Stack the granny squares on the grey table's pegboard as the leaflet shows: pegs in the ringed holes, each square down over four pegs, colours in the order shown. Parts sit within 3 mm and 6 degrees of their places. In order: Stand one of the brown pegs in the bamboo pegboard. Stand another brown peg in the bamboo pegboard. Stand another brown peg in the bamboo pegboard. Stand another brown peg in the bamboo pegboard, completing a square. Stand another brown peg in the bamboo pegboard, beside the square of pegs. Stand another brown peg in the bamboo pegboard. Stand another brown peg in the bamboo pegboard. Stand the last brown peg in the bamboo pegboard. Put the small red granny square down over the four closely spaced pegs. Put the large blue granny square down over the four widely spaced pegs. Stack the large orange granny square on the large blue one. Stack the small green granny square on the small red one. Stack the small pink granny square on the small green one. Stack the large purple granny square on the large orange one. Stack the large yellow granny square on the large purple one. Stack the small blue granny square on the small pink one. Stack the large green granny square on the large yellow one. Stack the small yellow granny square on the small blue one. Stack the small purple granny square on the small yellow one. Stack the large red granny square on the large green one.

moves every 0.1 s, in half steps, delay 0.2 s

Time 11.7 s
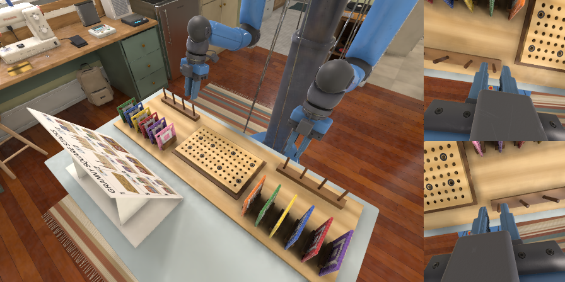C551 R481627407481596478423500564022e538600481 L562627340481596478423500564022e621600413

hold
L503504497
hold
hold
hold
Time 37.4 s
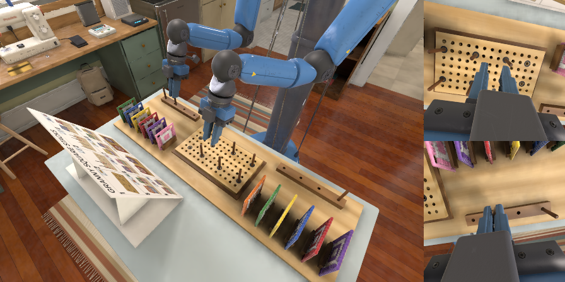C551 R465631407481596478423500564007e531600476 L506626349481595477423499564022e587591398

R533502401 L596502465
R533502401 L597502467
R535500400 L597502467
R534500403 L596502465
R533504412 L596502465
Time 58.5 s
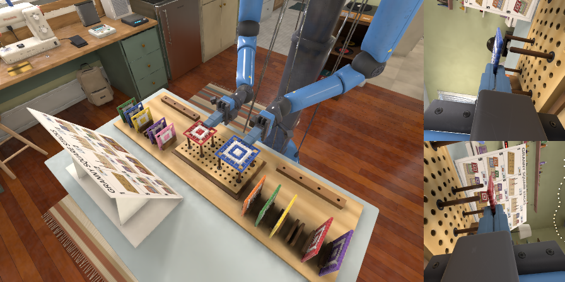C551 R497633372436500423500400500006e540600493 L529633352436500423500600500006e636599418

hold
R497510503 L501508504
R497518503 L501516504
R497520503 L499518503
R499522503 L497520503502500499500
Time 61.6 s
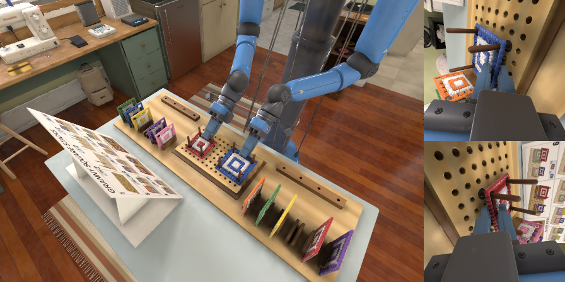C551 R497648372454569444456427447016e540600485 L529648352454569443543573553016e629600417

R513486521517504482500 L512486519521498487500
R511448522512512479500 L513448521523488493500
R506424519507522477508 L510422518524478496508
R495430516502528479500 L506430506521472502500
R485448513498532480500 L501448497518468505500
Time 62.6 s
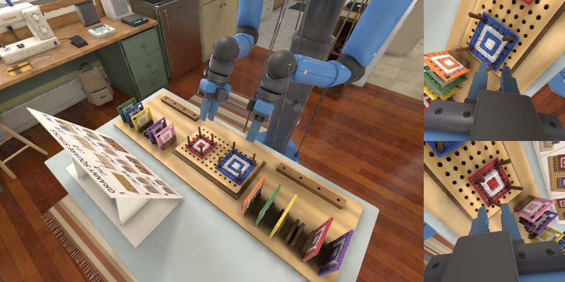C551 R496628379472590466419459459024e536600474 L533628355472590466525541588024e617600411

R405500545503534484500 L501488456517466501500
R401502546503532484500 L500492454516466499500
R403502544503532484500 L500492454516468499500
R403500546503532484500 L500490454515468500500
R405500545504532486500 L500490454515468500500
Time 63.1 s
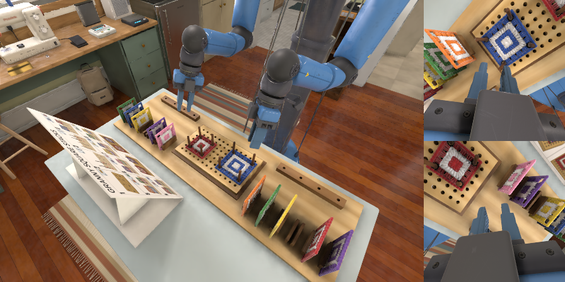C551 R474626388478594475405474486024e529598468 L533623344480594473495527596024e606598403

R405500545504532486500 L501490456515468500500
R407500544504534486500 L499492458515468500500
R412502539504534486500 L498496461515468500500
R417506535506532487500 L498498461514466498500
R422506531507532489500 L499502465513466496500
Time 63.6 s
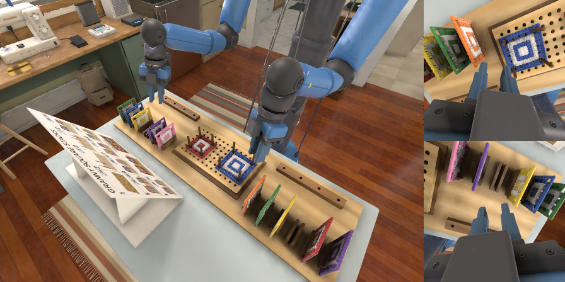C551 R445625401487598485402490519024e510592460 L533621329488598484463511592024e595592390

R427508528507534489500 L498506467513466494500
R430508524507534489500 L498508469511466494500
R432508524510534491500 L498506469511468494500
R434508523510532491500 L499508471511468494500
R443512520506528492500 L498512475509472495500
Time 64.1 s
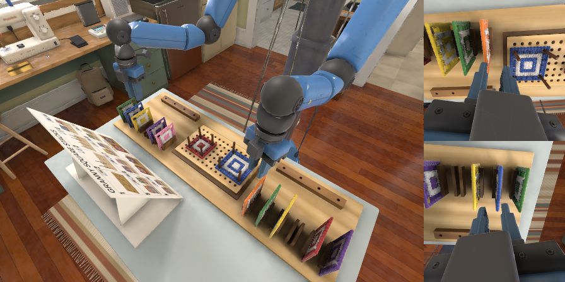C551 R425627408495600495412498548024e492582455 L533622319496600494435502576024e587585379

R463524514503518495500 L498522486505482496500
R482528508501510497500 L500526494504492499500
R494516506
L501502504
L499500504498500501500
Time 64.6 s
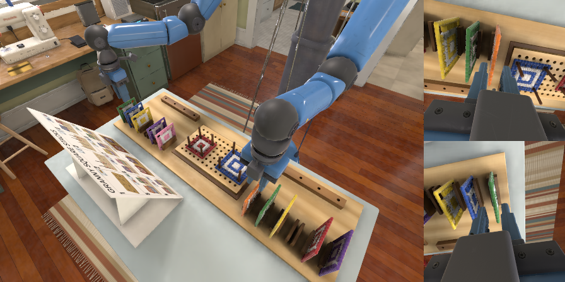C551 R414632411501600500423501564024e483574452 L533627313500600501423500564024e585582374

L499500504
R499508503 L499506504
R498520501 L499518503
R498530501 L499528503
R501532502 L501530504
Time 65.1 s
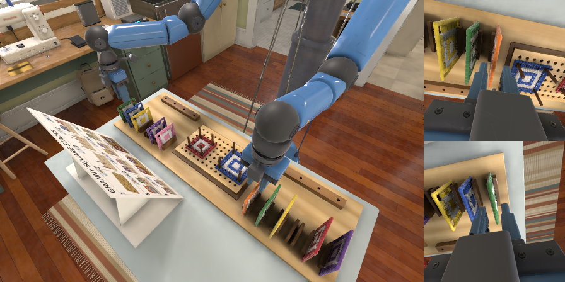C551 R414633411500600500423500564024e483574452 L533628313500600500423500564024e585582375

R501526502 L501526504
R501514502
hold
hold
R501502504500500500476 L499500504500500500476
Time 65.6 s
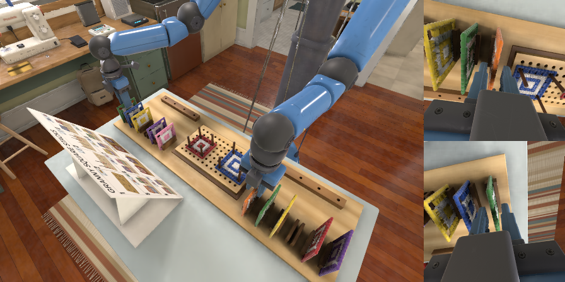C551 R414639411500600500423500564024e482573452 L533634313500600500423500564024e586583375

hold
hold
hold
hold
hold
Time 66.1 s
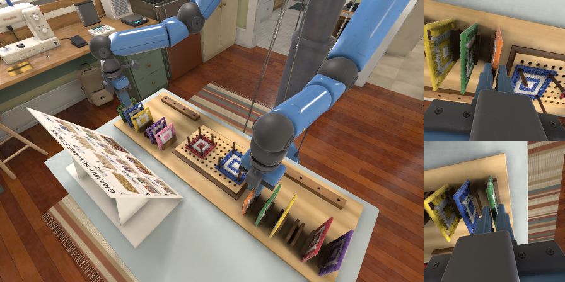C551 R414639411500600500423500564006e483574452 L533634313500600500423500564006e586583375

R499494503 L501492504
R499472504 L501472504
R500452506495498504500 L502452506495502504500
R503444510487494512500 L506438511484506509500
R507440515480490521500 L509432516476508516500
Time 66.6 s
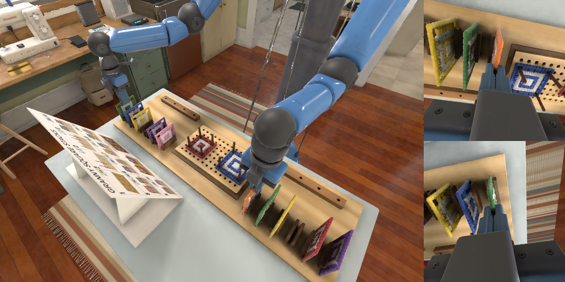C551 R414635411499600499423500563006e483574452 L533630313499600500423500564006e586582375

R511440515476488522500 L512432517473510519500
R511442515474488523500 L512436519473512519500
R509444516474488523500 L510438518470512518500
R512450511476488524500 L507442517470512518500
R520460502479486526500 L504454520469516516500
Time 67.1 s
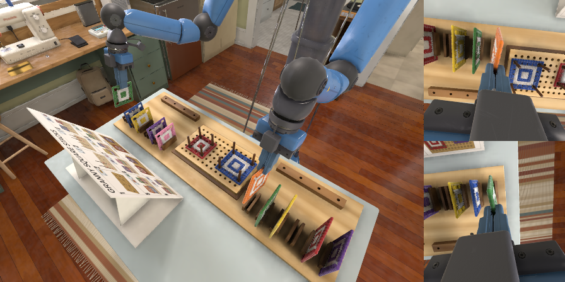C551 R416616414479595476417496555006e496587463 L536610317480595475429504571006e595591386

R533474492481482527500 L501470523470518512500
R547488483486480530500 L498486526470518505500
R555498476491480530500 L496498527469520502500
R557502473493480530500 L495502529469522502500
R559502473493478530500 L493502530469522502500
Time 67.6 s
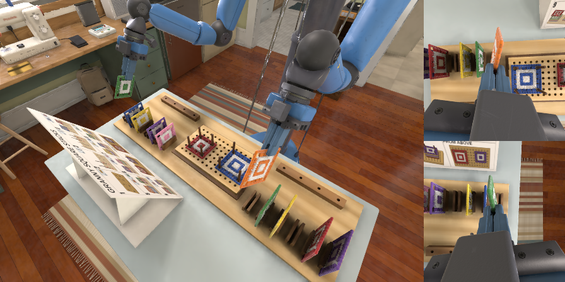C551 R427609410461582458412480543006e514596470 L536602322466582454441520578006e605597398

R559502473493478530500 L492502528469520502500
R559502473491480530500 L493502530469520502500
R559502473490480528500 L493502530469520502500
R560502472493478530500 L495502529469520502500
R562504472495480531500 L493508532468520500500
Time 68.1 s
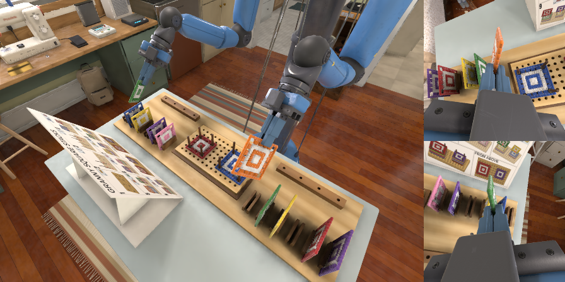C551 R443609402450566444414457527006e534600479 L535603329455566440457543579006e617600410

R566510469496482533500 L492514534468518498500
R568514464498484534500 L492520534467516496500
R570518463498486534500 L490526535467514494500
R570520463498488534500 L490530535464512493500
R569520461500488534500 L490530535466510492500
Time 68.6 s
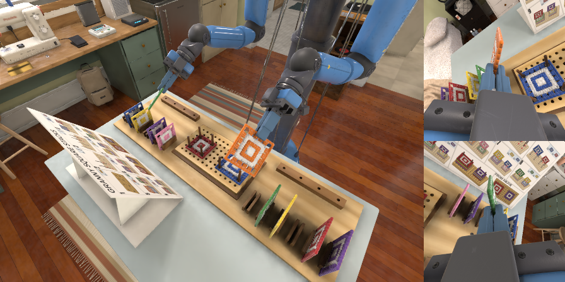C551 R462612392442547434428432515006e548599492 L533606337446547430471567568006e631600419

R571520460501488535500 L490530535466510492500
R573520460501488535500 L488532535466512492500
R573518460501488535500 L489532537466512492500
R569520461501488535500 L491532537465510490500
R564522465501490535500 L491534532465510490500
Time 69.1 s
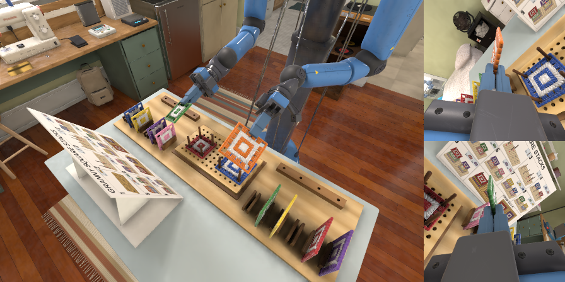C551 R482617380437527428453412508006e546598500 L530614346441527424483588545006e639598420

R552526471503492535500 L492538528465510490500
R532534483503494537500 L496542520465506488500
R519540494503496537500 L498544513467504488500
R512540498505496534500 L499544511469504489500
R508538499505496528500 L499542509474502490500
